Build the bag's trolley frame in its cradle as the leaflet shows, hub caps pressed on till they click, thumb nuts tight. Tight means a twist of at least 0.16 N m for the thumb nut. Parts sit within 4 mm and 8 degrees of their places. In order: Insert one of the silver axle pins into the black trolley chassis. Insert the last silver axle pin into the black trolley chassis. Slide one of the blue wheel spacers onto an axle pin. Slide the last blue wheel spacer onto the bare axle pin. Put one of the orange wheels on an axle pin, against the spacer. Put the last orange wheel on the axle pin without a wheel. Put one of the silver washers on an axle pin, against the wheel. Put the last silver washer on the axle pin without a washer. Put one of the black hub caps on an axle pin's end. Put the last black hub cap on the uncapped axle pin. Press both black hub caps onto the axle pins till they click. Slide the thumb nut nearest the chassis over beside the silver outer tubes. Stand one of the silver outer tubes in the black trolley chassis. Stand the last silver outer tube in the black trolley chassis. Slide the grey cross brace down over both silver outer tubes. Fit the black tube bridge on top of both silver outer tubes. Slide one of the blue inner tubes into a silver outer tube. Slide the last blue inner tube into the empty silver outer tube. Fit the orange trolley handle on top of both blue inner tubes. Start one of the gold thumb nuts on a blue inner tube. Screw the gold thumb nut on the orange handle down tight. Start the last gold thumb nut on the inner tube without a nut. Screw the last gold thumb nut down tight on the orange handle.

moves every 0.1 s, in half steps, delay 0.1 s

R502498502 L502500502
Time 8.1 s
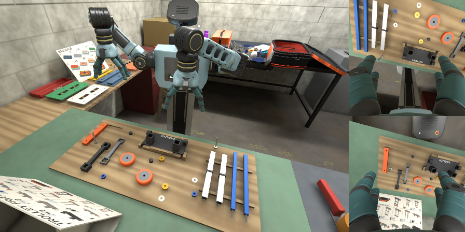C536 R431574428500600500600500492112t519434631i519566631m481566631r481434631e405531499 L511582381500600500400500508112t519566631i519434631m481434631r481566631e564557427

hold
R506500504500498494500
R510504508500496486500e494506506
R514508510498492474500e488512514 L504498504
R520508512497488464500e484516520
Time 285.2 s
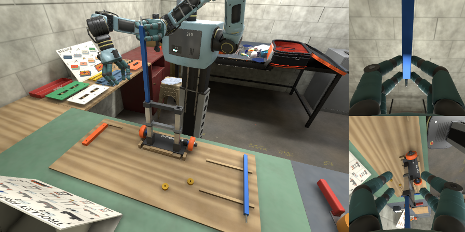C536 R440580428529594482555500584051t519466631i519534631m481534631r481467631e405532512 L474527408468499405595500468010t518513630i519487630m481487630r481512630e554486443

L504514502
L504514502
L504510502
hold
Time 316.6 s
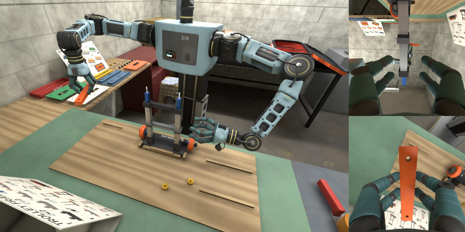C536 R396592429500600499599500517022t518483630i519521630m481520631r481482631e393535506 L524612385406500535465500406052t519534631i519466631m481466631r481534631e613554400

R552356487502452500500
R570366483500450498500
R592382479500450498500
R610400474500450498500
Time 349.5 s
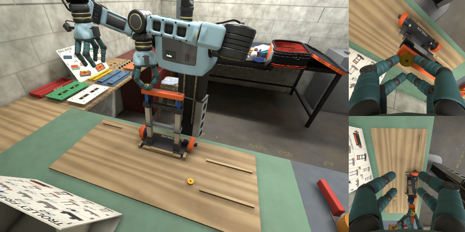C536 R422555414501600501529498596040t518472631i519528631m481528631r481472631e401519485 L475573401503600492594500534024t519520631i519479631m481492627r481507627e546528383

L516500514500368500500t500506500i500494500m500490502r500511502
L516500516500356500500m500487503r500513503
L510498520500354500500t500502500i500498500m500488503r500512503e502482504
L508498522500352500500m500491502r500509502e504482504
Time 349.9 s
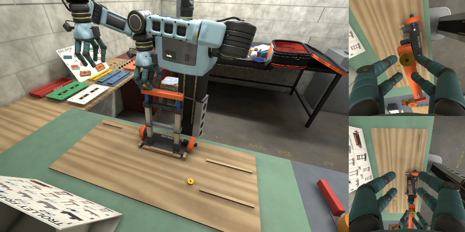C536 R422554414501600501529498596040t518472631i519528631m481528631r481472631e401519485 L477574403508600496545500589036t519526631i519474631m481482629r481518629e546526383

L504498522500354500500e504478506
L500498522500354500500m500497501e504480506
L494498520500354500500r500502501
L490498518500352500500
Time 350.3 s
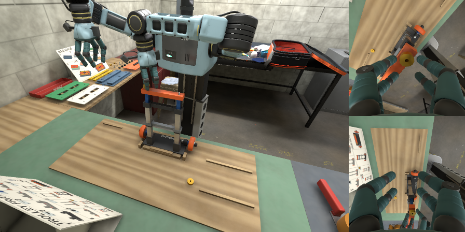C536 R422554414501600501529498596040t518472631i519528631m481528631r481472631e401519485 L477573407508600503462500592035t519525631i519474631m481475631r481524630e547523384

L486498514500352500500t499500500m500499500
L484498512500354502500
L484498508500354502500e506472510
L482498504500354500500e506466514
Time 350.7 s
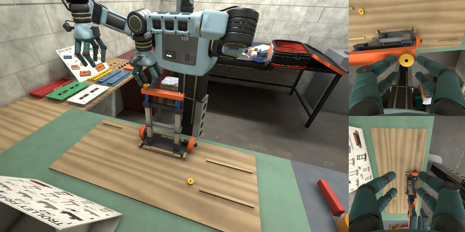C536 R422555414501600501529498596040t518472631i519528631m481528631r481472631e401519485 L474573409503600508405500530035t518525631i519474631m481475631r481526631e547519385

L482498498500352500500
L482498494500352500500
L486498490500354500500
L488498486500354500500
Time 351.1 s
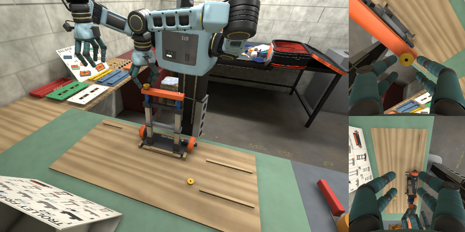C536 R422554414501600501529498596040t518472631i519528631m481528631r481472631e401519485 L471573409496600507415500447035t518525631i519474631m481474631r481526631e548513388

L492498484500354500500
L496498482500354500500e498458528
L500498480500354500500
L504498482500362500500
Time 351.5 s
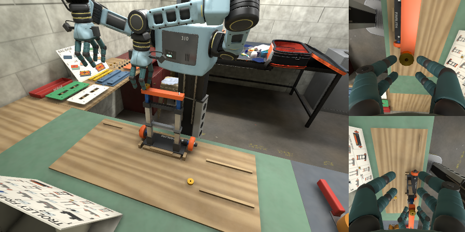C536 R422555414501600501529498596040t518472631i519528631m481528631r481472631e401519485 L469573406492600502485500401035t518525631i519474631m481474631r481526631e548508391

L504498486498400502500
hold
hold
hold
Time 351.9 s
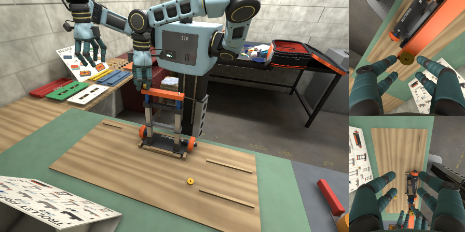C536 R422554414501600501529498596040t518472631i519528631m481528631r481472631e401519485 L469573404492600497538500408035t518525631i519474631m481474631r481526631e548502396

L504498502500500500500
hold
L504500502t500496500i500505500m500510500r500495500
L504502502
L504502502t500496500i500505500m500505500r500495500
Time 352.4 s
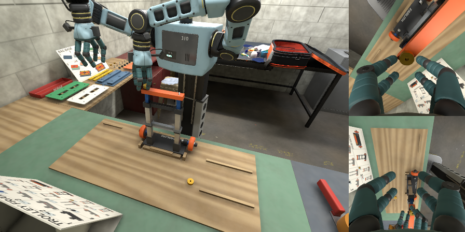C536 R422554414501600501529498596040t518472631i519528631m481528631r481472631e401519485 L469573404492600497539500408031t518523631i519476631m481479631r481523631e548502396

Lt500496500i500505500m500503500r500494500
L502500506500526500500t500496500i500505500
L500500512500570500500t501500500i500501500m500501500r500499500
L502500518500612500500t500497499i500507498m500506498r500495498
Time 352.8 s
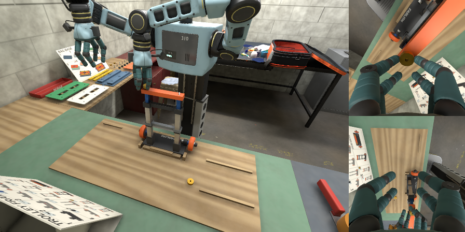C536 R422554414501600501529498596040t518472631i519528631m481528631r481472631e401519485 L469573404492600497532500405024t518520631i519480632m481483631r481517631e548502395

L502500522500634500500t500493498i500513496m500511496r500490496
L508500522500642500500t500490497i500516494m500513495r500487495
L510498522500644500500i500514495
L514498518500644500500t500489497i500515495m500507498r500493498e498536478
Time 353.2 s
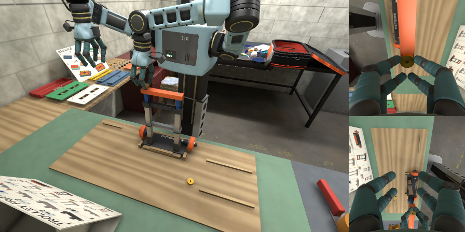C536 R422554414501600501529498596040t518472631i519528631m481528631r481472631e401519485 L470573407493600503457500410022t519519631i519482631m481494627r481508628e548508391

L518498516500644500500e498534482
L520500512500644500500e498532484
L522500508500644500500t500491497i500516494m500504498e496534484
L524500504500644500500e496532486
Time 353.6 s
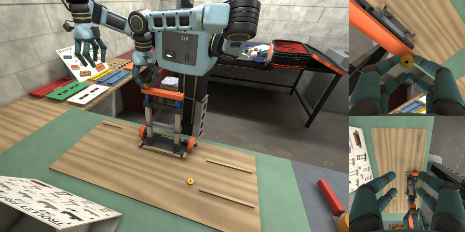C536 R422555414501600501529498596040t518472631i519528631m481528631r481472631e401519485 L472573410498600508404500473021t519518631i519481631m481494628r481507628e548514387

L524500500502644500500e496530488
L522500496500644500500
L520498492500644500500
L518498488500644500500
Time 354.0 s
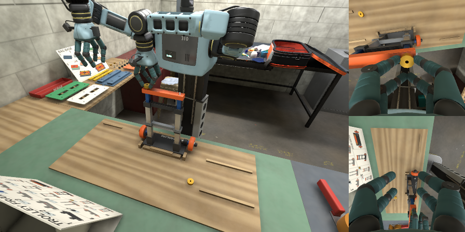C536 R422555414501600501529498596040t518472631i519528631m481528631r481472631e401519485 L476573409504600507416500554021t519519631i519481631m481494628r481507628e548519385

L516500484500644500500
L512500482500644500500e496518494
L508500480500644500500
L502498480500644500500
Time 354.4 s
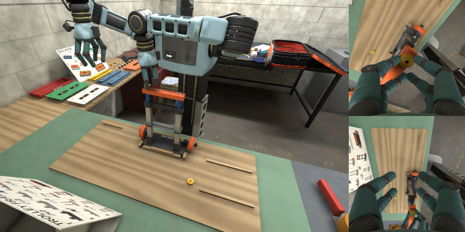C536 R422554414501600501529498596040t518472631i519528631m481528631r481472631e401519485 L478573406508600501485500599021t519519631i519481631m481494628r481507628e547524384

L498500480500644500500
L494498482500644500500
L492500484500644500500t499490497i501516494e498516496
L488498488500644500500i501516494e496512498
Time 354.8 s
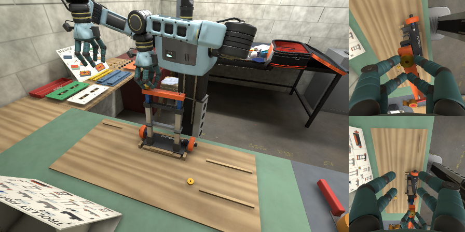C536 R422555414501600501529498596040t518472631i519528631m481528631r481472631e401519485 L477573403506600495564500577021t519519631i519481631m481494628r481507628e546527383

L484500492500644500500i501516494e496512498
L486498496500620502500i502516494
L492498498498574502500i502516494
Li502516494
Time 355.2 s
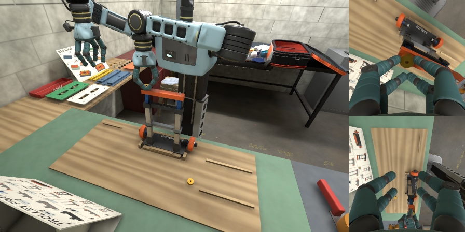C536 R422554414501600501529498596040t518472631i519528631m481528631r481472631e401519485 L474574401501600492600500509021t518519631i519481631m481494628r481507628e546529382

L502498500500508500500t500492497i502513495m500502499r500498499
L502498502500502500500t500495498i502509497m500498501r500502500
Lt500496499i502507498m500497501r500504501
L504500502500498500500t500497499i501506498m500498501r500502501
L504500502500490500500t500498500i500502500m500501500r500499500
